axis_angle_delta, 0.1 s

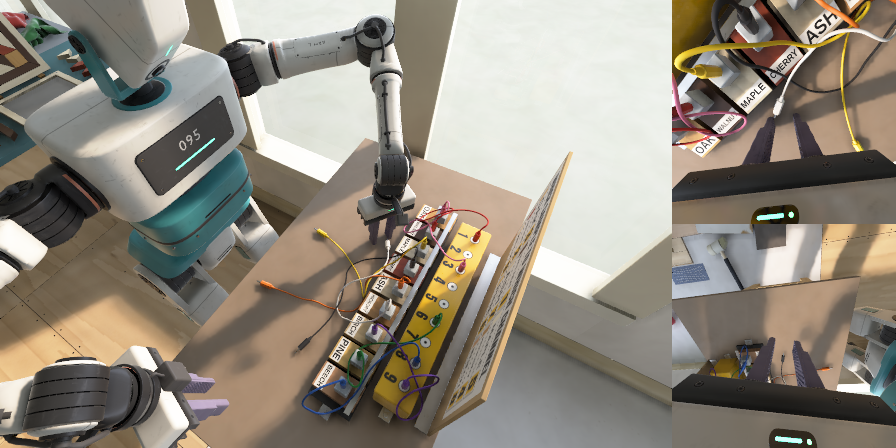R 401 -296 171, 7 25 -96, -97 26 0, 33. L 444 224 13, -5 3 -100, -57 -82 1, 35. Base. Camera 655 -271 788, -35 49 -80, 84 53 -4

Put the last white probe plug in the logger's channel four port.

right position: 0.0 0.0 0.0
left position: -0.1 -0.1 0.0; rotation: -0.36 0.84 0.40 0.1
